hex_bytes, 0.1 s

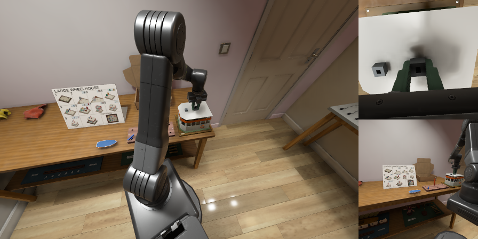R 108 554 578, 0 100 0, 98 0 19, 22. Base. Camera 716, 0 76 65, 100 0 0

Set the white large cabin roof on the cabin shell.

80280083A800800800FFF800800800
